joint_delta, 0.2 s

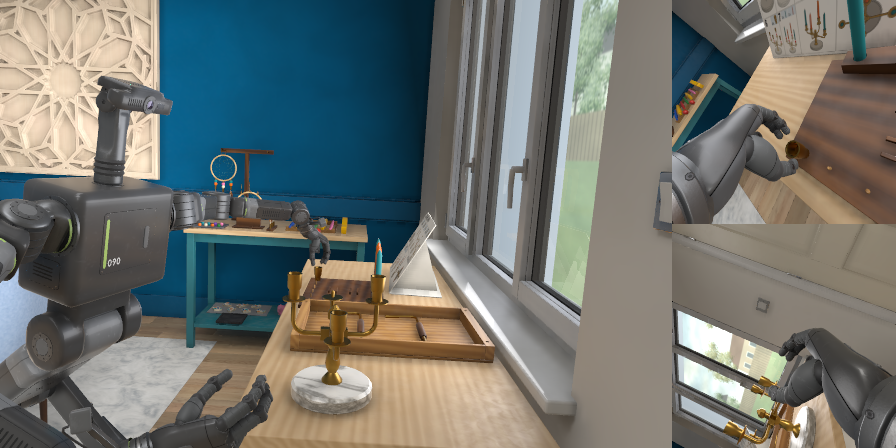R joints 64 59 -87 74 -129 -57 -51, 583 -278 169, 11 90 41, 99 -15 5, 50, tips 15 14 125, 24 79 125, 6 79 125, -10 40 66, -21 39 59. L joints 107 111 -102 68 67 -54 37, 211 851 86, 0 0 -100, -31 -95 0, 41, tips 14 -18 125, 23 -74 125, 7 -75 125, -10 -40 66, -22 -39 59. Torso joints 195. Base. Camera 939 -850 499, -36 92 -14, 93 37 5

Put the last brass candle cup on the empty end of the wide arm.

R500500500500500500500499t500500500i500500500m500500500r500501500l500500500 L499502502506497498505499t500500500i500501500r500500500l501500499 B500500500
